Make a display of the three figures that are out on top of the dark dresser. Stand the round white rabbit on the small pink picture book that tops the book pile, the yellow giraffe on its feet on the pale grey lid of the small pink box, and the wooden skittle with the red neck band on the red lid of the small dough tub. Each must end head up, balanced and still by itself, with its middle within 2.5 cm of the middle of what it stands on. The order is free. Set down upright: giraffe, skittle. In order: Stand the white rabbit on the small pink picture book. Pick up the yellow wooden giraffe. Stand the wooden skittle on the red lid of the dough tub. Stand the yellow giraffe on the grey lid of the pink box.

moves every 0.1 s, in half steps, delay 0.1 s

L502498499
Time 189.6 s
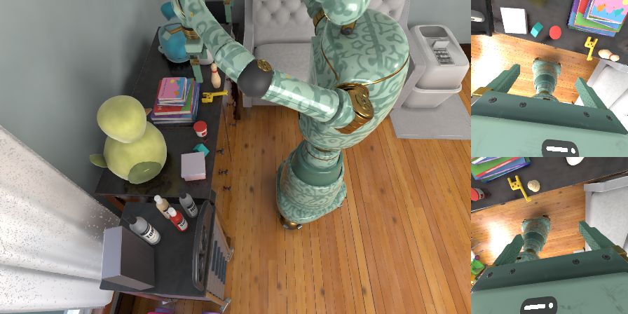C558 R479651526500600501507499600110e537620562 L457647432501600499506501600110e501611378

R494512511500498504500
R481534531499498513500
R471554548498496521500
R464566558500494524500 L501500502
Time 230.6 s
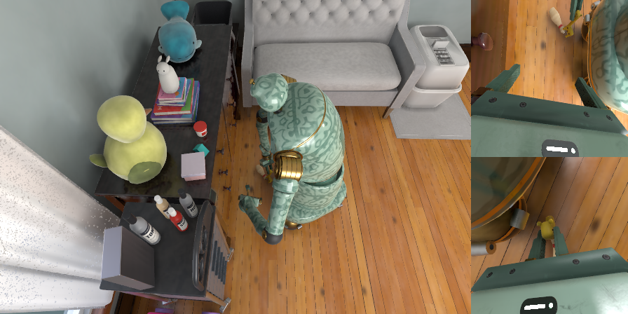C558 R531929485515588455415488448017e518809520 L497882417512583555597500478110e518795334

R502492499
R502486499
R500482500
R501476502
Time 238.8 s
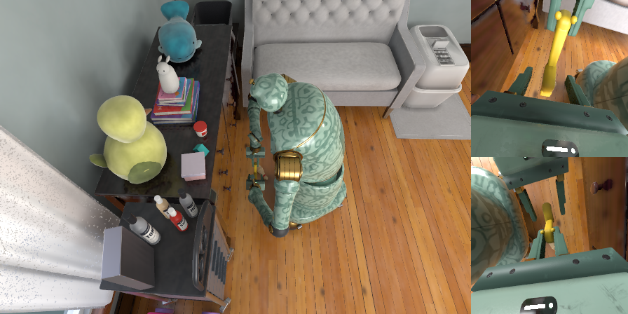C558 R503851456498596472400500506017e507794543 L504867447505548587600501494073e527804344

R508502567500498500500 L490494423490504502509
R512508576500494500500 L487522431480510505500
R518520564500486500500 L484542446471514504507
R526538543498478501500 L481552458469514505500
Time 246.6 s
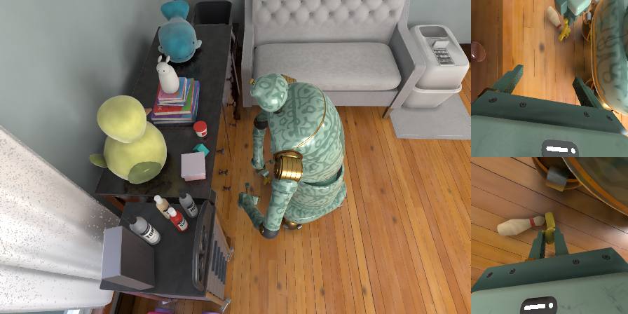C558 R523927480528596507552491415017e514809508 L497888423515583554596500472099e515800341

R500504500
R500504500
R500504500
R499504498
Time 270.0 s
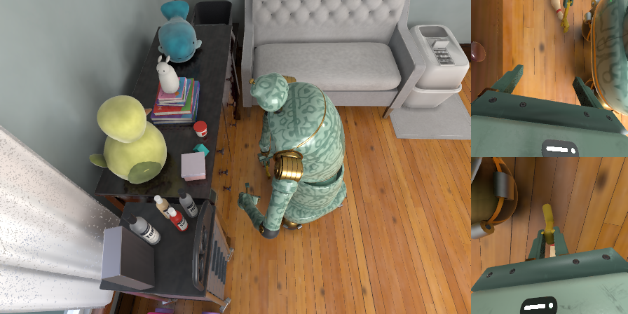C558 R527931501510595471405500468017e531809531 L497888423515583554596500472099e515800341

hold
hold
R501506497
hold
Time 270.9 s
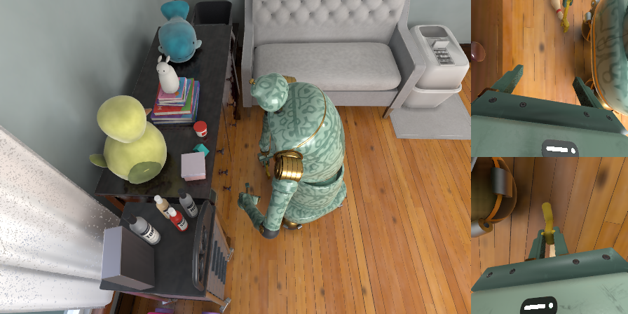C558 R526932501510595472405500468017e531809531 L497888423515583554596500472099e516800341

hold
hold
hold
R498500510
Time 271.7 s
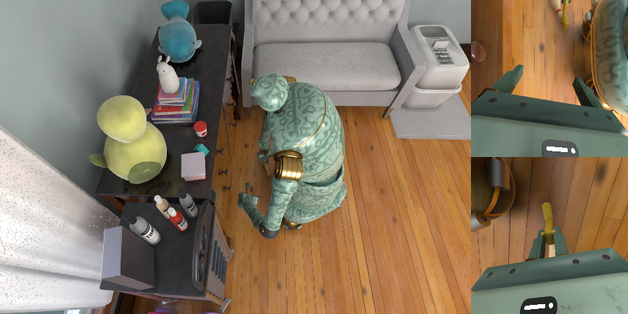C558 R525931505510595472405500469017e531808532 L497888423515583554596500472099e515800341

R495500513
R497496508501500502500
R498494505505500502500
R500494500510500502500
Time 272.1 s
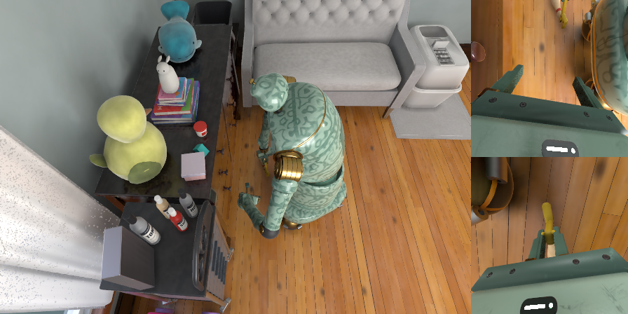C558 R524931507509596472405500469017e532808533 L497888423515583554596500472099e515800341

R506492493510500502500
R508490490510500502500e499494512
R507490486513500505500e531500510
R502490486520500506500
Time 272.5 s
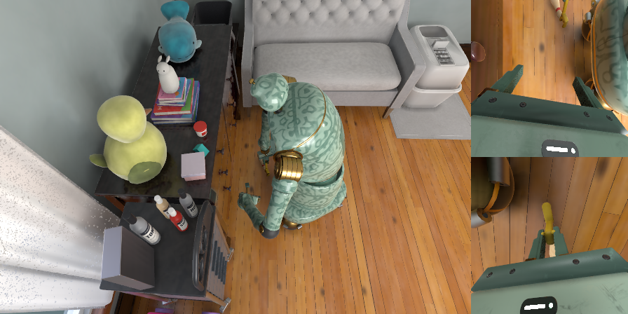C558 R525929506507598480405500468017e528806535 L496888423515583554596500472099e515800341

R500490491524500509500
R500492491525500511500
R504494489526502510500
R505494487526502508500
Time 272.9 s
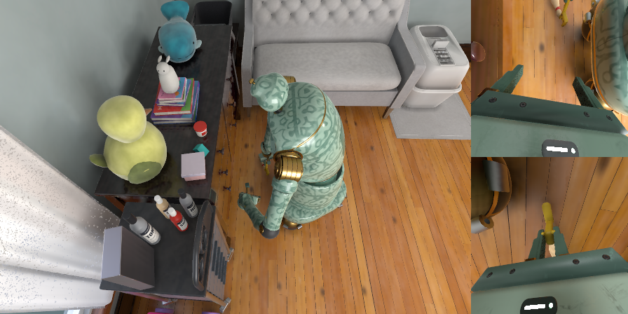C558 R526928503502600495405500468017e538808535 L497888423515583554596500472099e516800341

R505494487523500507500
R504496489523500507500
R506496489526500508500
R505496491526500508500
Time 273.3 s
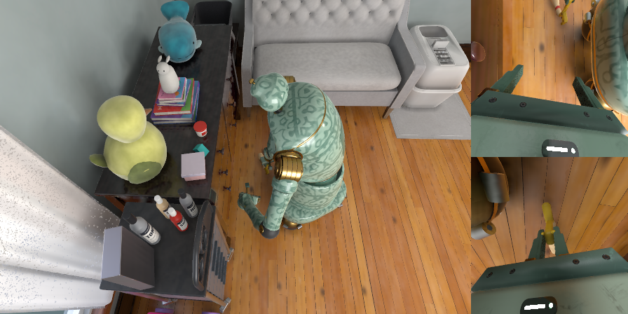C558 R526927501495599516405500469017e544810528 L497888423515583554596500472099e515800341

R503492497518500505500
R499488503510500502500
R499486507
R499484512
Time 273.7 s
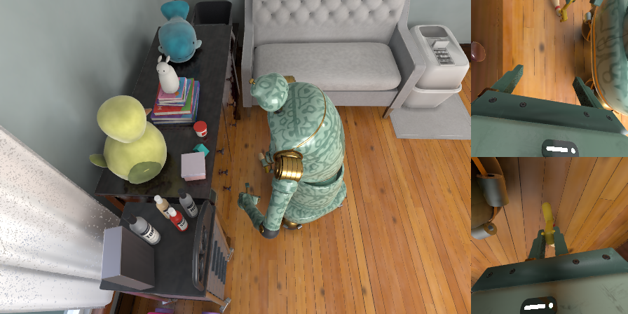C558 R526925500491596527405500469017e546812523 L497888423515583554596500472099e515800341

R496480515497498499500
R494476520492498497500
R492474526488500497500
R489474529483500497500
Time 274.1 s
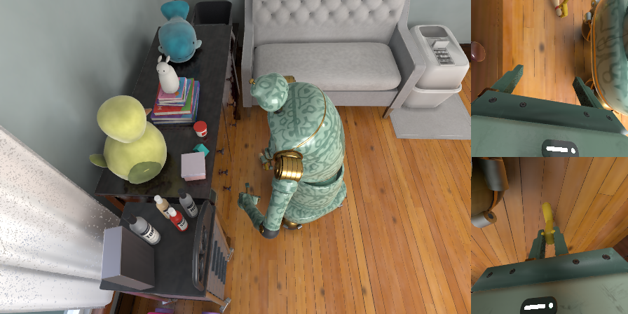C558 R526920504493597523405500468017e547810530 L497888423515583554596500472099e516800341

R489474529482500495500
R489472529482500495500
R490472531482500495500
R489474534480500494500
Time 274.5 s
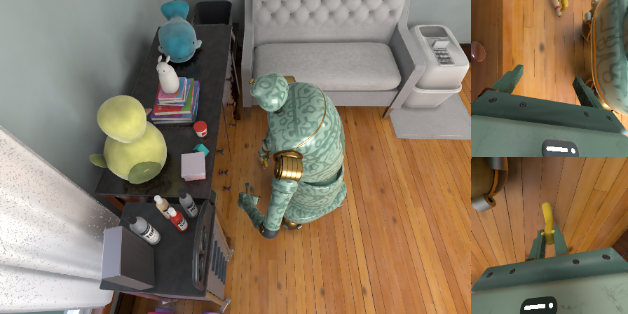C558 R523914510496599510405500468017e546804543 L497888423515583554596500472099e516800341

R489476534480500494500
R491476533482500495500
R490482531487500495500
R491490528492500497500
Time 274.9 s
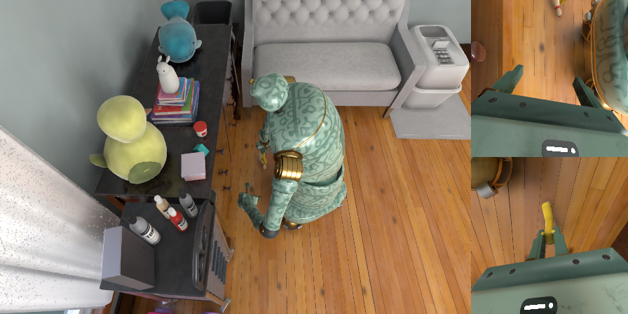C558 R521909517500600498405499468017e543796554 L497888423515583554596500472099e516800341

R492494526
R492494526
R493496523
R493498523
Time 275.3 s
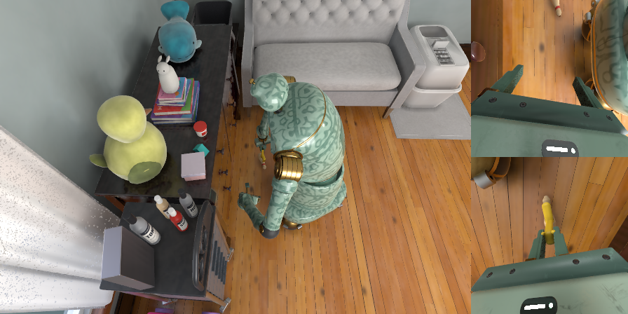C558 R519908523502600494405500468017e540792558 L497888423515583554596500472099e516800341

R494498525
R493498523
R494498520
R494500520
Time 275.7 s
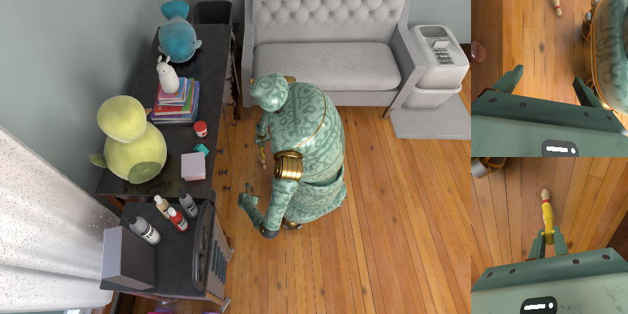C558 R517907528502600494405500468017e539790560 L497888423515583554596500472099e515800341

R493500518
R495498518
R497498517
R496500515
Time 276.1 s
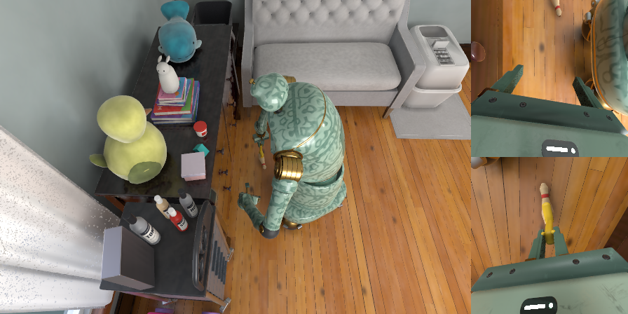C558 R516907532502600494405500468017e538789561 L497888423515583554596500472099e515800341

R495500513
R496498515
R496498515
R495498513
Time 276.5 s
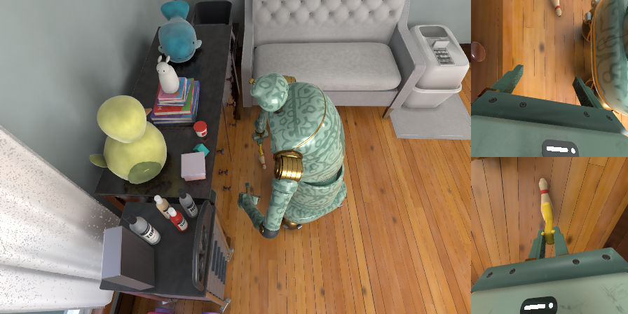C558 R515907536502600494405500468017e537788562 L497888423515583554596500472099e516800341

R497500508
R500500504
hold
hold
R501500497497486499500
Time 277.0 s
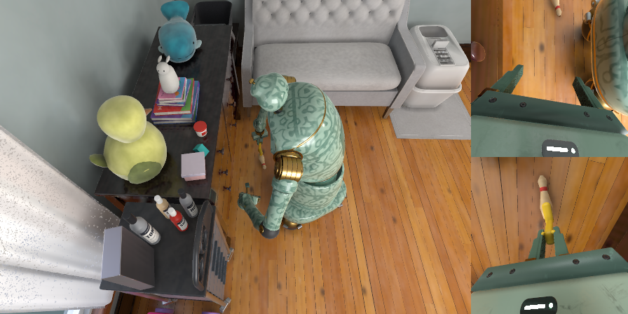C558 R515908537502600494405500468017e537788562 L497888423515583554596500472099e516800341

R499502494496470495500
R499504492494464496500
R500504489494464496500
R501504488496466495500
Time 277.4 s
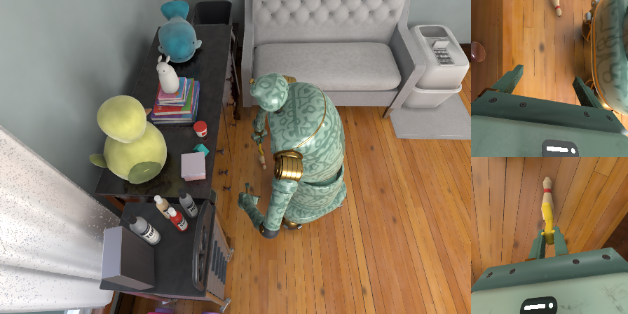C558 R514908536505600492412501452017e533788562 L497888423515583554596500472099e516800341

R501504488496464495500
R500506491497464497500
R500506491497464497500
R501506488497464497500
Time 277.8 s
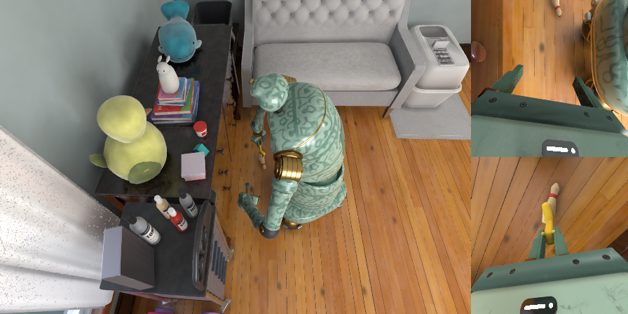C558 R515910534511599491429501430017e529789560 L497888423515583554596500472099e515800341

R500506489497466499500e477506488
R501508487497466499500
R500508485497464499500
R502508484498464501500
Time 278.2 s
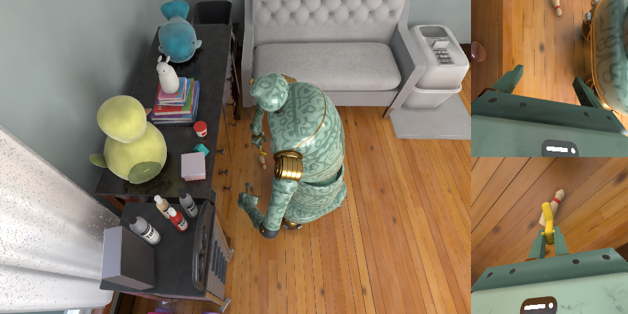C558 R515911531515599492450500413017e524790557 L497888423515583554596500472099e516800341

R502510484499464503500
R503512483499464503500
R505512482499464503500
R511512480499464503500
